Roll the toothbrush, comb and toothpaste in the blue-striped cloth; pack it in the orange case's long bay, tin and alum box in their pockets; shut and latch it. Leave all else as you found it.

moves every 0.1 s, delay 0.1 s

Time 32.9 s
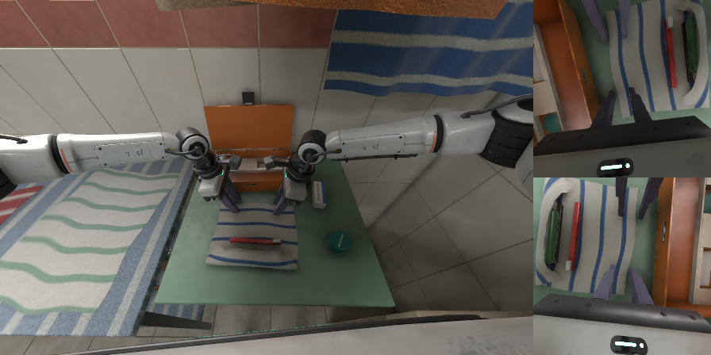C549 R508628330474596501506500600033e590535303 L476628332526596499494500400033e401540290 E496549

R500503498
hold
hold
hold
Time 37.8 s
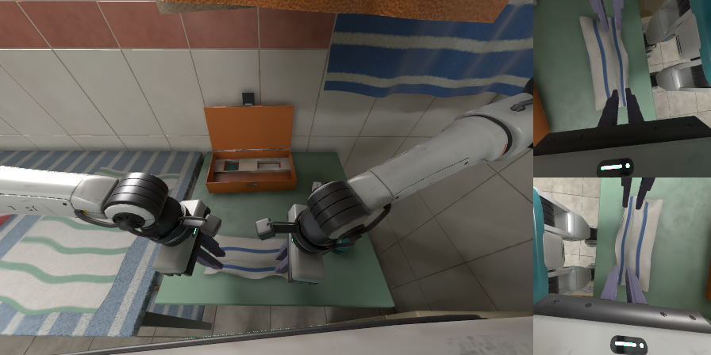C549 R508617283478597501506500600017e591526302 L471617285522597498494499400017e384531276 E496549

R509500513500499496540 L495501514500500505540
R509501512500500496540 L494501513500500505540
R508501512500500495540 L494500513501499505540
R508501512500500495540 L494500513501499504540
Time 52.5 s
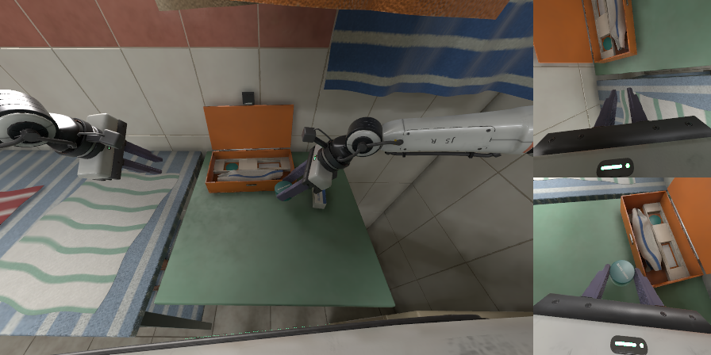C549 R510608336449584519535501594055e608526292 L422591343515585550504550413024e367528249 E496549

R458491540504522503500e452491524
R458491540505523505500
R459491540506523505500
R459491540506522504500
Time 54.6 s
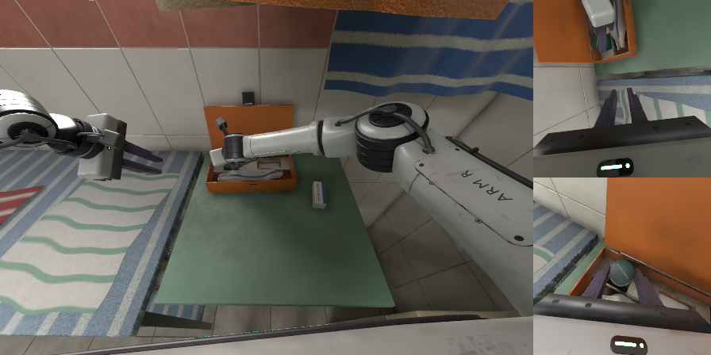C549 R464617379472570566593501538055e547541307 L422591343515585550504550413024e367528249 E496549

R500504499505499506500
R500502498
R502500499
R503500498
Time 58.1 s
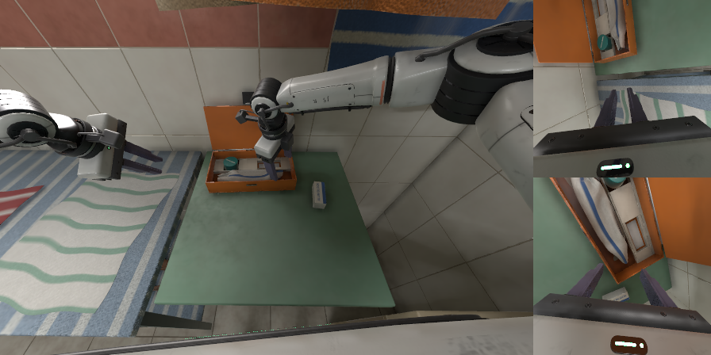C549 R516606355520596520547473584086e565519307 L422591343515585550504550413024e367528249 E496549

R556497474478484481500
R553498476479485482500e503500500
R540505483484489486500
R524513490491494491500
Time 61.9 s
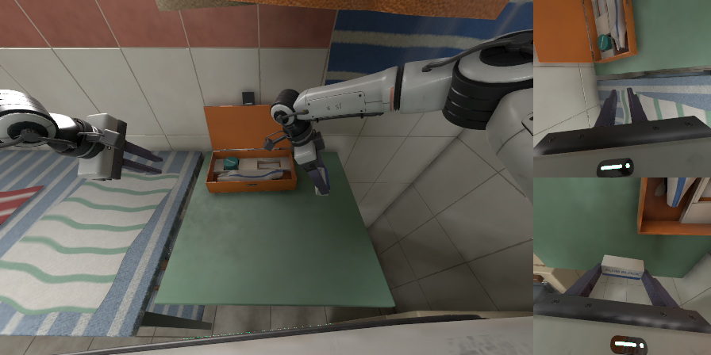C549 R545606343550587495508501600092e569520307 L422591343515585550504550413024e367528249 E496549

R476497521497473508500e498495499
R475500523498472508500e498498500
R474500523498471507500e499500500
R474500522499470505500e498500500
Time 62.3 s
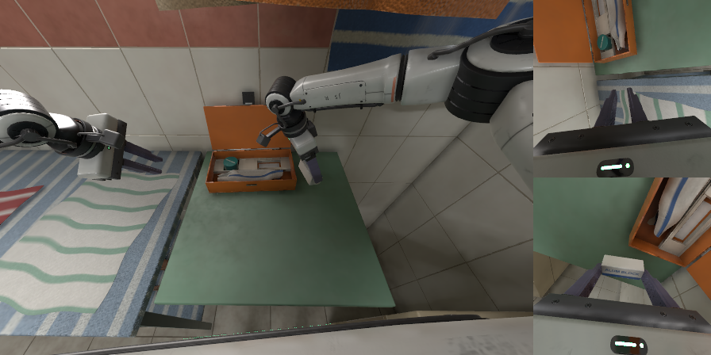C549 R535604352539591509469504595092e568519306 L422591343515585550504550413024e367528249 E496549

R474500522501470504500
R474500523503470503500
R474500523503470502500
R474500522504470501500
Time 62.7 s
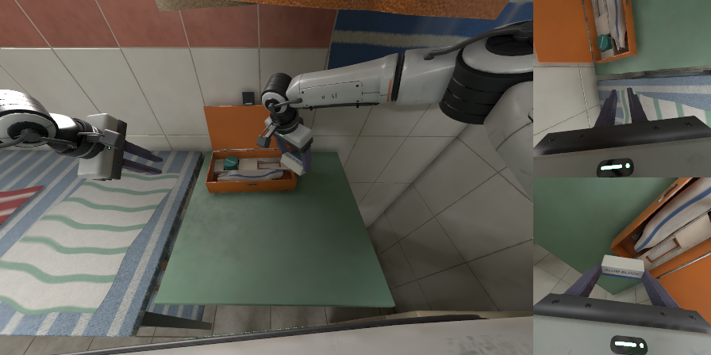C549 R525604361527593523434501575092e567519307 L422591343515585550504550413024e367528249 E496549

R474500522505470500500
R474500522506470498500
R475500522508471497500
R476502521508473497500
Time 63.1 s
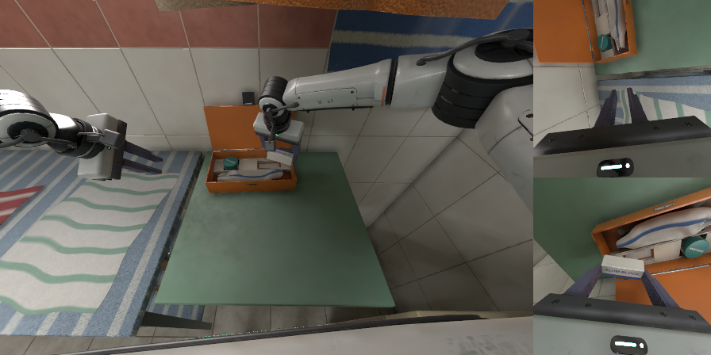C549 R513604371513592538407497538092e566521307 L422591343515585550504550413024e367528249 E496549

R479506518507476497500
R486517512504484498500
R494526505502493499500
R499525501
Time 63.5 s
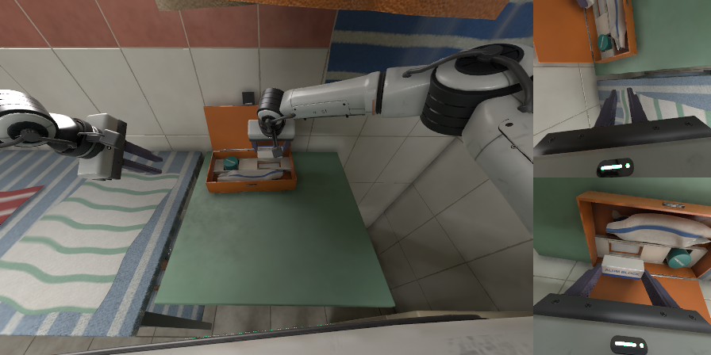C549 R503608380499586550400500498092e564525308 L422591343515585550504550413024e367528249 E496549

R500519500
R500511500
hold
hold
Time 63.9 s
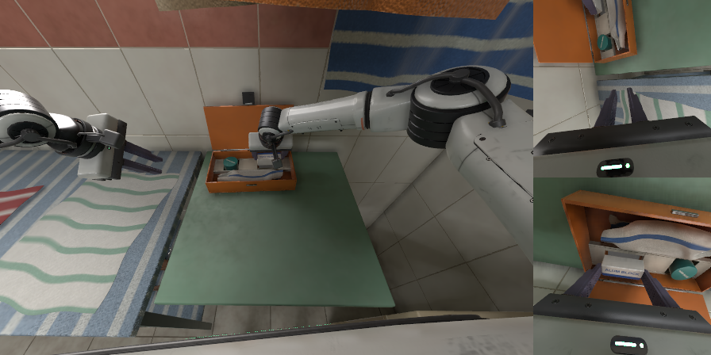C549 R503617380499586551400501496092e562530308 L422591343515585550504550413024e367528249 E496549

R500499499
R500499500501500501500
R501501501507500504500
R500503501512499506500
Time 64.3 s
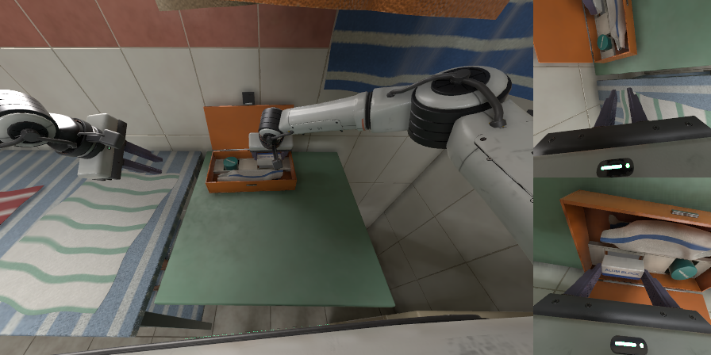C549 R503616380497585553400499496092e563530308 L422591343515585550504550413024e367528249 E496549

R500503499511499505500e511498499
R500503498506500503500
R501502498502500502500
R502502498
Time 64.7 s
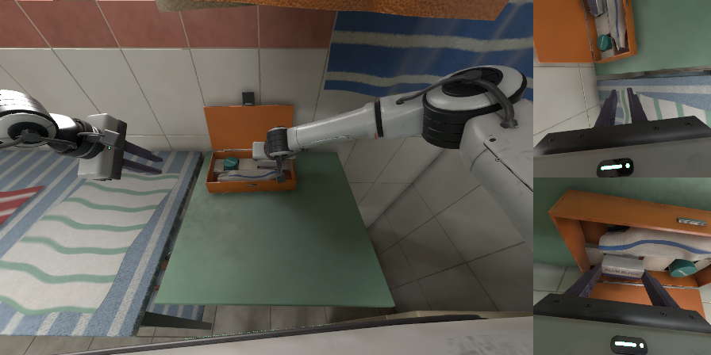C549 R503618380492577563400494495092e567530308 L422591343515585550504550413024e367528249 E496549

R503501498500500500500
R503500498
R502501499496500497500
R500503501491500495500
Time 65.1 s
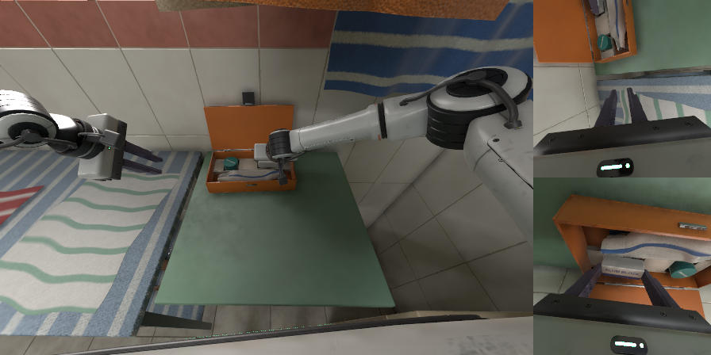C549 R504619379491577563400493495092e569530308 L422591343515585550504550413024e367528249 E496549

R499506503490500495500
R499508502491500496500
R499507501
R499505500
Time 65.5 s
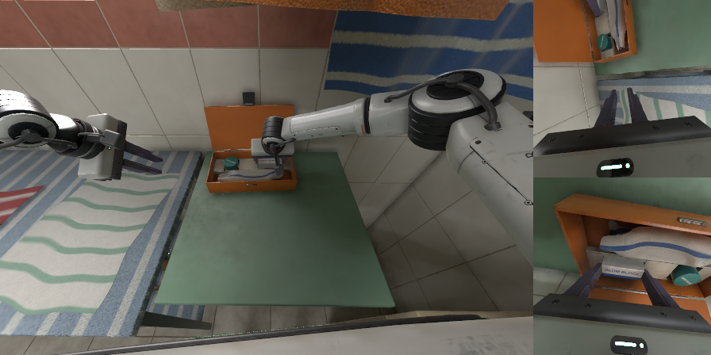C549 R504621380497585552400499495092e563531308 L422591343515585550504550413024e367528249 E496549

hold
hold
hold
R499501500499500500510 L509495511502500500506
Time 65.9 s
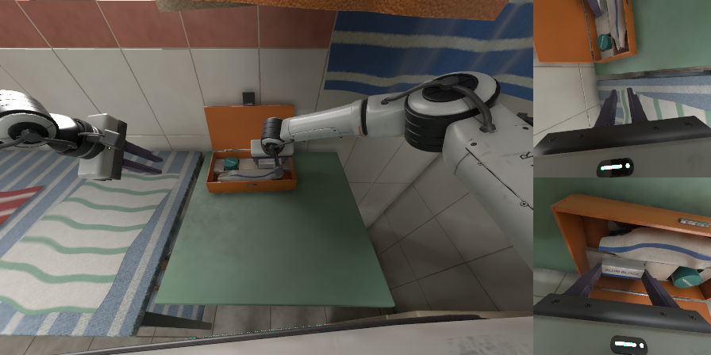C549 R503622380497585552400500495092e562532309 L422591343515585550504550413024e367528249 E496549

R499500500499500500507 L520489523504500501500
L529485534505500501500
R501499500 L535481541506499501500
R501498500 L538479544506499501500e529486542
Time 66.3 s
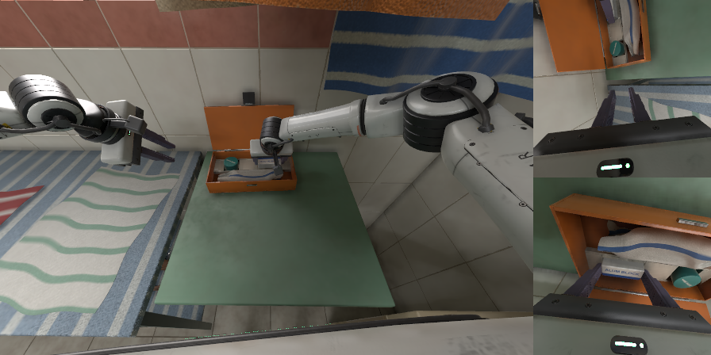C549 R503622380498586551400500495092e561532309 L432586354514582555503555417030e372525258 E496549

R501496501 L539479544506499501500e532487540
R500485501 L539478544507499501500e535488537
R501474499 L538478544507500501500
R506471492 L537478544507500501500
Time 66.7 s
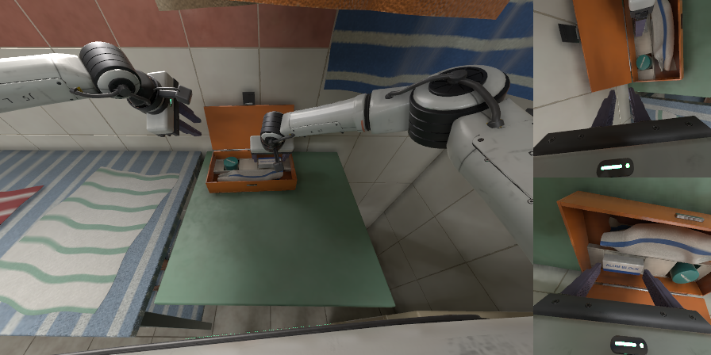C549 R503617380497586551400500495099e562530308 L449577374512577562503562422030e386520276 E496549

R512474483 L536480542507499501500
R522484470 L530483534506499500500
R530493460 L521487524505500500500
R534497455501500500500 L510493513
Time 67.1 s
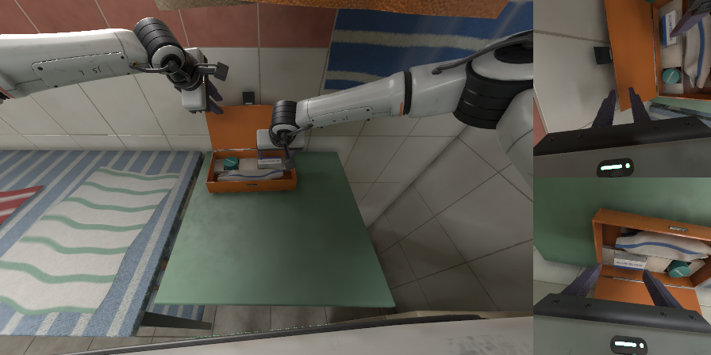C549 R511608370497586552400500495099e572521306 L464569390511572568503568427030e403518289 E496549

R535498454e539485485
R535499453
R535499453
R535500454
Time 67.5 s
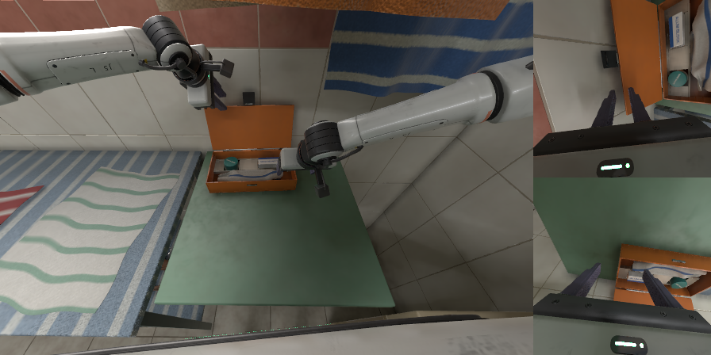C549 R526607349497585553400499495099e590515300 L466568392511571570503570428030e406518290 E496549

R532500457e539509479
R526499465e533512481
R519500475500501500500e523507485
R509500488
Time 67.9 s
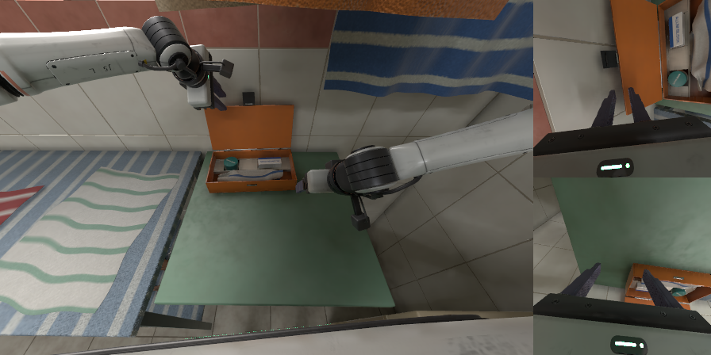C549 R537606334497585553400499495099e607517290 L465568392511571570503570429030e406518290 E496549

R503501497
hold
hold
R495500500501500499460 L501508507500500501500
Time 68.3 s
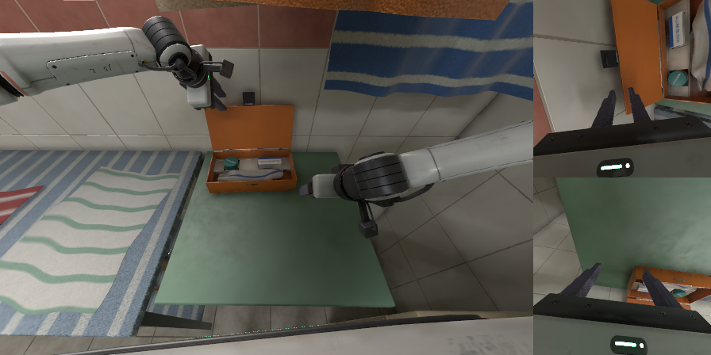C549 R540606330497585553400499496099e610518288 L465568392511571570503570428030e406518290 E496549

R489499501503500499460 L501516513
R487500501503500500460 L500521511
R487500501503500500500 L499520504500500500500
R487499501503500500460 L500514493
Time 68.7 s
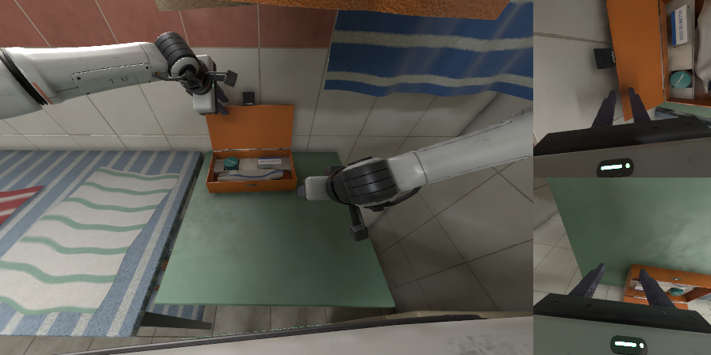C549 R535606330498583556400500496071e605518291 L466575396511571569503570428030e409521292 E496549

R486499501503500500460 L501508482
R487499501503500500460 L501506473
R487499501504500501460 L501509466
R487499501504500501460 L501512462
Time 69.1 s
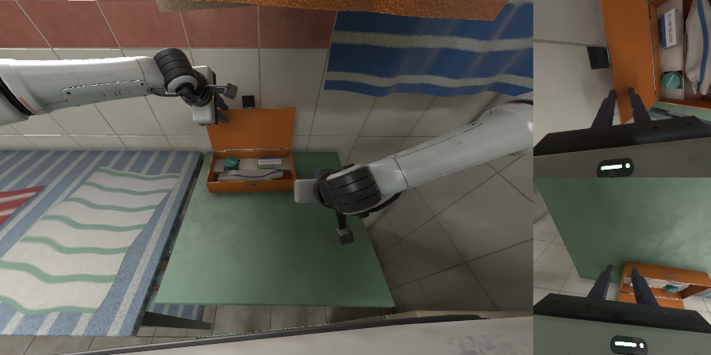C549 R529606331498580560400500496033e599519296 L466577388511570570503571429031e405522291 E496549

R487500501503500500478 L502513459e483497489
R487499502503500500500 L502515459e484498489
R487499501503500500500 L502516461
R487499500503500500500 L501521464
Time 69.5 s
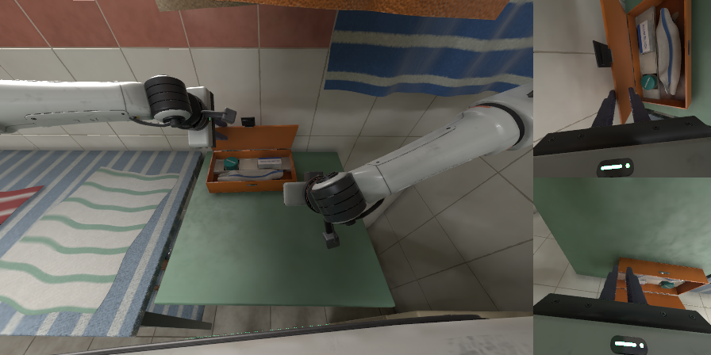C549 R524605332497577564400500496013e592520300 L467583370511571570503570429030e397521286 E496549

R488500500503500500500 L501525468
R493500501 L501527472
L502528476
L501528481
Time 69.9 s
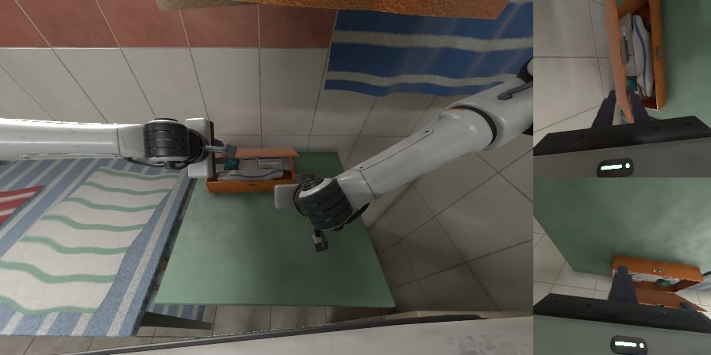C549 R520605332498575567400500496000e586521303 L467594356511571570503570429030e392526283 E496549

L501528486e499512501
L500525491
L501522495
L500517497
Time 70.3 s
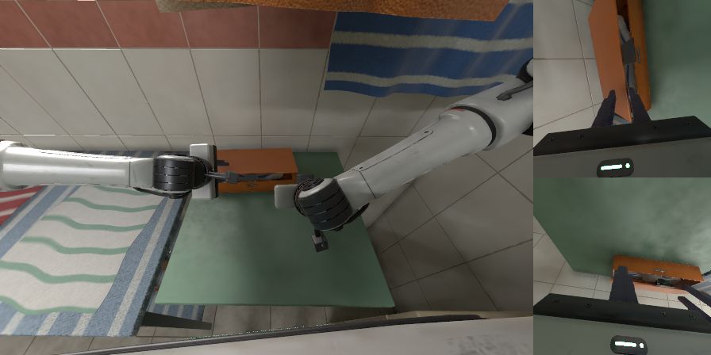C549 R520606332498575567400500496000e586521303 L467606351511571570503570428030e392532284 E496549

L500510497
L500503494
L500496492
L500487493
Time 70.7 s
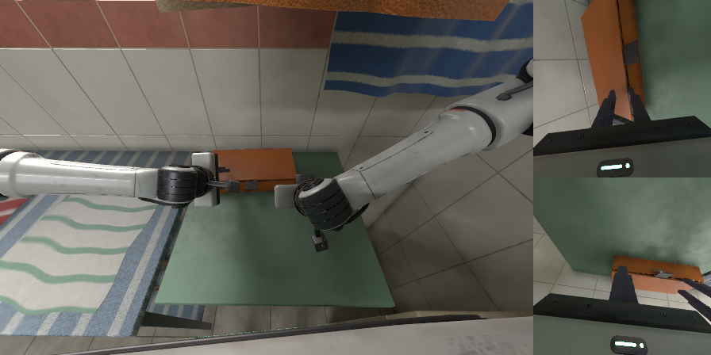C549 R520606332498575566400500496000e586521303 L467610348511571569503570428030e392536284 E496549

L501482496
L501488498
hold
hold
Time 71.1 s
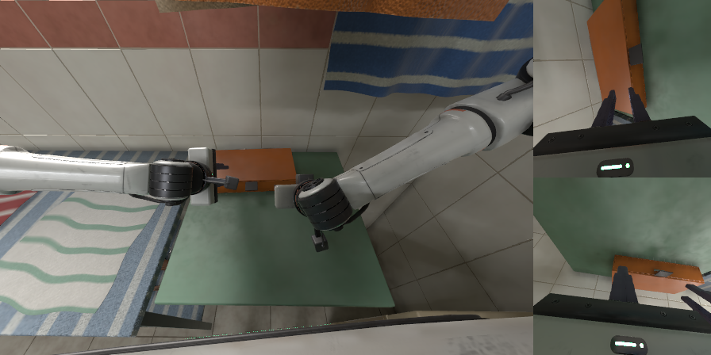C549 R520606332498575566400500496000e586521303 L468604347511571569503570428030e391533283 E496549

hold
L504500511498500499470
L509501524497501499500
R500500500 L514503534496501499500e519494514
R498500500 L517504540494501498500
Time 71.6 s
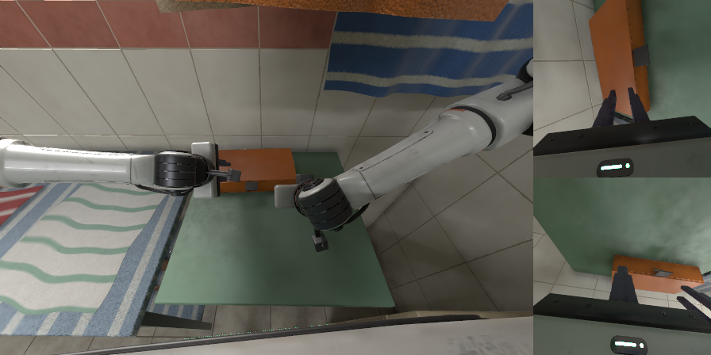C549 R520606332498575567400500496000e586521303 L469604352512573568503568427018e393533285 E496549

R486500503501500500500 L518503542494501498500
R471500507502500500500 L518503543494502498500
R455499511503500500500 L517504543494502498500
R445499513504499501500 L517503543495501498500
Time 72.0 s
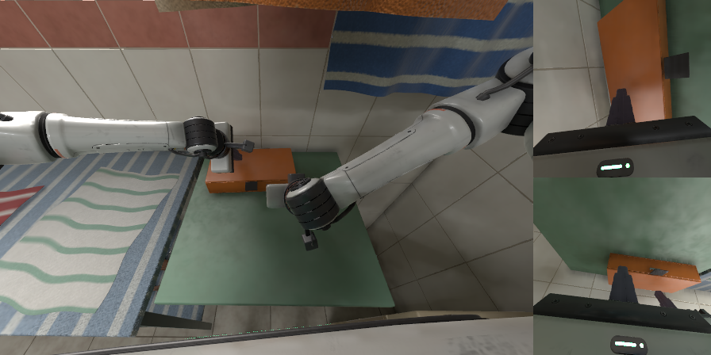C549 R513605333498574568400501496000e579522305 L477606370515578560503561420000e406531292 E496549

R446500512504499501500 L516504540495501498500
R455502511503500501500 L515505537496501498500
R472510510 L509511527498501499500
R488517508501499500500 L504516516
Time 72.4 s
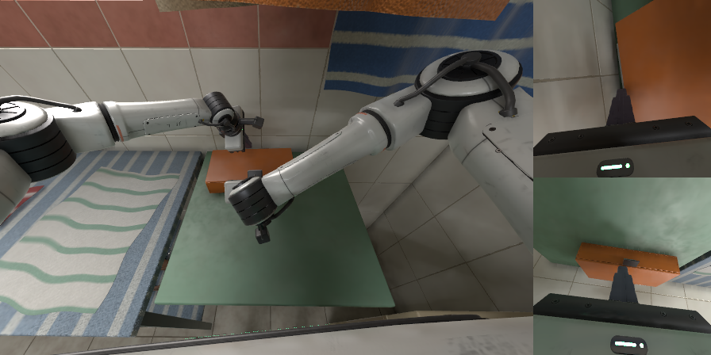C549 R491606339498570571400500496000e558526308 L485608388518583553504554416000e423536298 E496549

R498520503 L501517510500500500500
R500518499 L500515507
R500518500 L499509504
R500517502 L500503501
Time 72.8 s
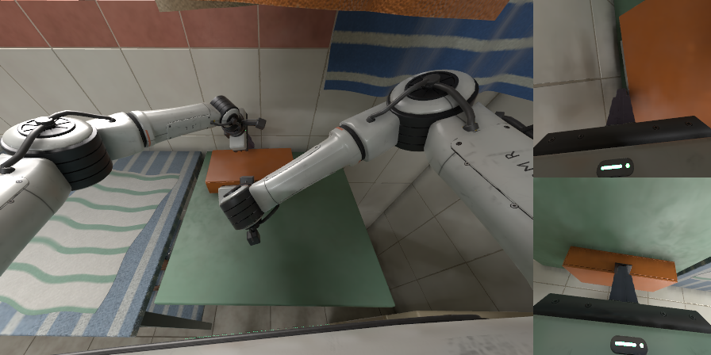C549 R488614340497570572400501496000e554532308 L486614394518583552503553415000e430542299 E496549

R500515504
R500513505
R500510507 L500501498
R500505509 L500502497
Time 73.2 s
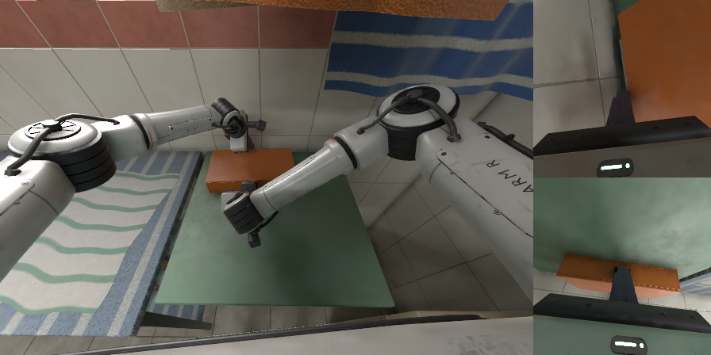C549 R488620342497569572400500496000e553536308 L486615394518583553503553415000e430542299 E496549

R500502510 L500502496
R501500511 L500503494
R501499512 L501503493
R501498513 L502504492
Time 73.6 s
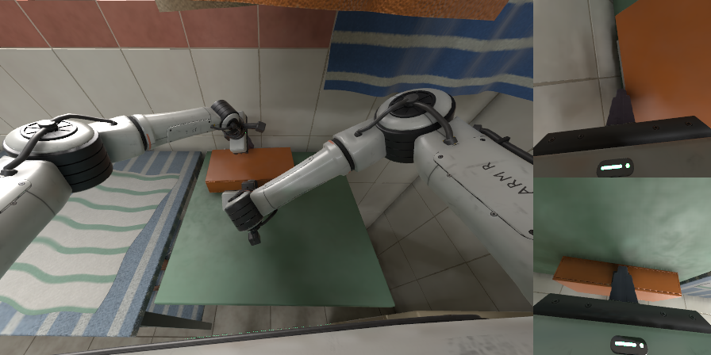C549 R487622344497570571400500495000e553537308 L485615394518582554504554416000e429542299 E496549

hold
R503497511
R503497507 L502502494
R503497502 L502500497
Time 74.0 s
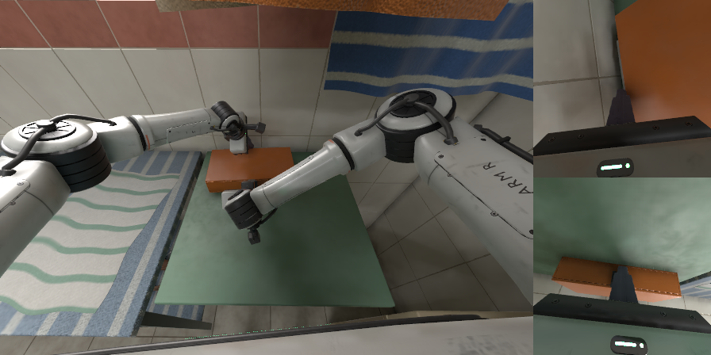C549 R487623344496571570400500494000e553537308 L485616394518582555504555417000e428542299 E496549

R503497493 L502494498
R504497485 L501487497
R510495483 L497477491
R520492487 L489473483
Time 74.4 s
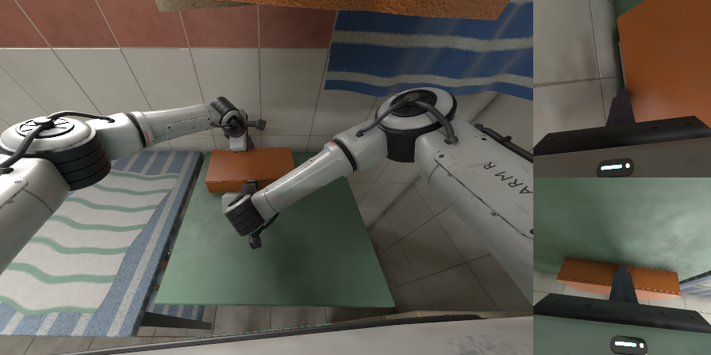C549 R488621341497570572400500495000e553536308 L486613393518583553503553415000e428541299 E496549

R534489492 L475473476
R545487494 L464476473e452478484
R548485495 L466482476e459482483
R546486496 L475488482
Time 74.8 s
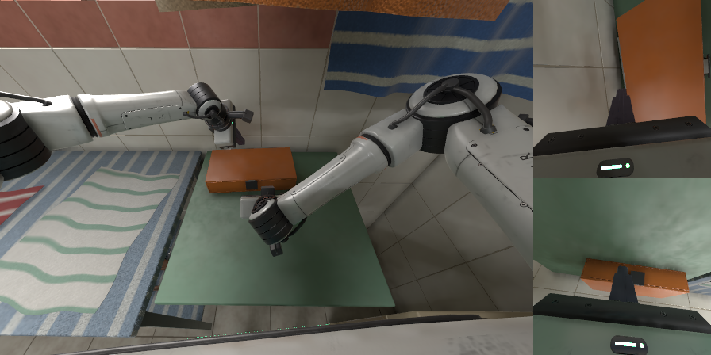C549 R502617336497569572400500495000e566531308 L476601384518583553503554416000e412531295 E496549

R537489497 L487494491
R525493498 L496498498
R513497499e509494496
Re500497499
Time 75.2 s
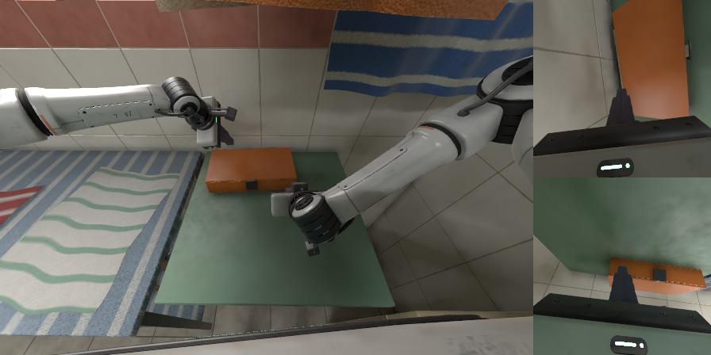C549 R518612334496570572400500495000e582525305 L469598379518583553503553415000e404528291 E496549

hold
hold
R487505500 L511507508
R471510501 L523514517
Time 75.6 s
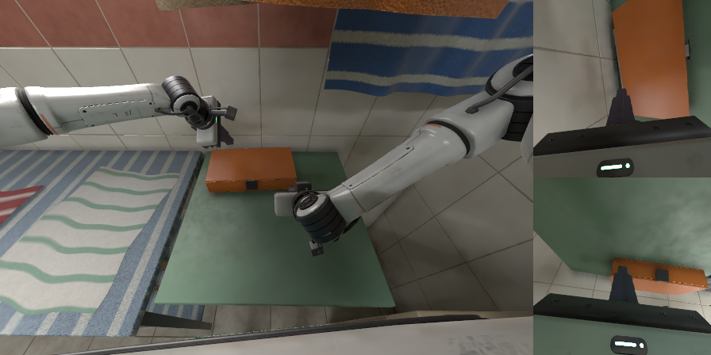C549 R519611334497569572400500495000e582524305 L469597379518583553503553415000e404528291 E496549

R457514502 L531520523500499499500
R449517502 L534521526
R449517501 L526522522
R454515502500499501500 L515521517
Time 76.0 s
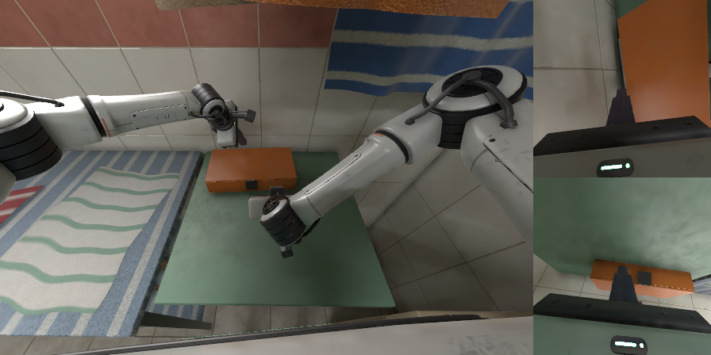C549 R502617335497570572400501496000e564531308 L481605388519583552504552415000e420535297 E496549

R469509507 L505520512
R485504512 L501518509
R495501516 L500511505
R498500517
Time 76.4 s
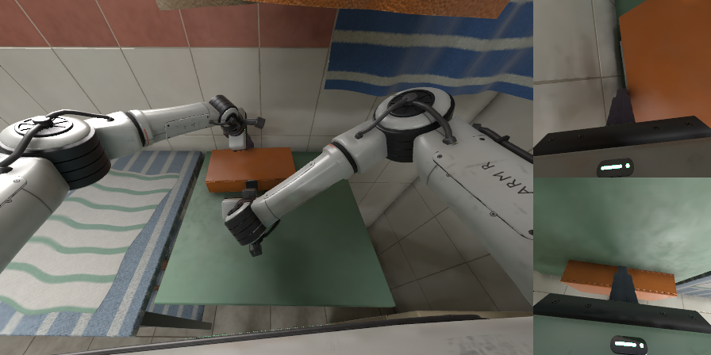C549 R489621338497569572400500495000e552537308 L485613393519583552504553415000e430542299 E496549

R500501516 L499500498
R500502514 L499502496
R500502513 L500503495
R501500515 L502504491
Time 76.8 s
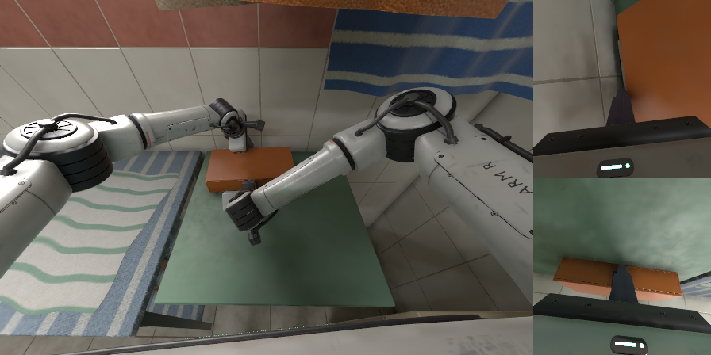C549 R487622344496570571400500495000e553536308 L485615394519583553504553416000e429542299 E496549

R502499516 L503505489
R502498517 L504505488
R503497516
R503495515 L504505489
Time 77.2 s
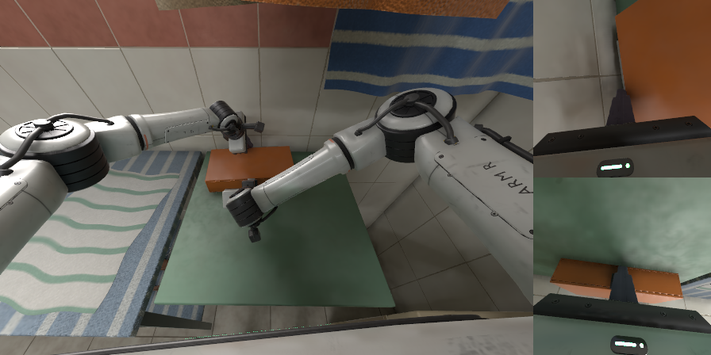C549 R487624345495572570400500494000e553537308 L484615394518581555505555417000e428542299 E496549

R503495509 L504503492
R504495503 L504501496
R503495493 L503495498
R504495485 L502488498
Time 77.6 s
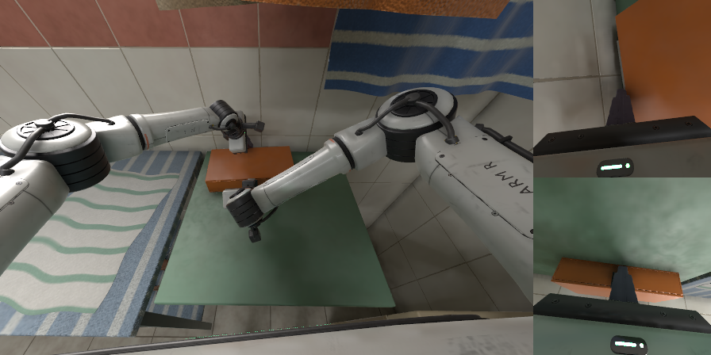C549 R487623345496571571400500495000e554536308 L485615394518582554505554416000e429542299 E496549

R510493482 L497478492
R520491486 L490473483
R533489491 L475473476
R545487494 L464476472e452475484
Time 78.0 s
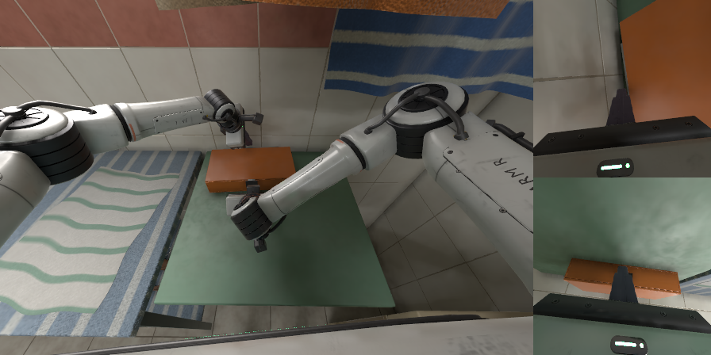C549 R492619339496570572400500495000e557534308 L483607390519583553505553416000e423536298 E496549

R549485495 L466481475e459480483
R547486496 L475487481e472489487
R537489497 L486494490e486495493
R525493498 Le496499498
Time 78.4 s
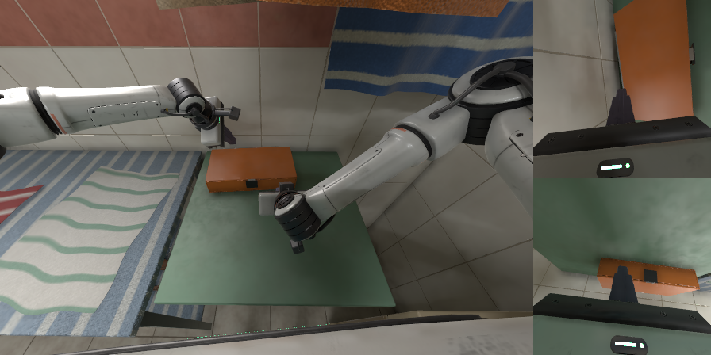C549 R512613336496569572400499495000e576527306 L470598380519583553505553416000e405528292 E496549

R513497499
R504499500
L500500500
hold
